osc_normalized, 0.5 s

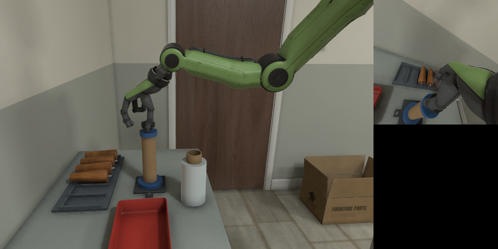R 651 -303 1016, 0 1 -100, 92 -40 0, 48, tips 24 14 124, 24 77 125, 6 76 125, -10 40 66. Camera 600 450 1251, -12 -95 -30, -99 12 1

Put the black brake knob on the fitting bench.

[-0.148, 0.007, 0.001, 0.095, -0.053, -0.157, 0.06, -0.002, 0.001, -0.001, 0.000, 0.000, 0.000, 0.000, 0.000, 0.000, 0.000, 0.000, 0.000]
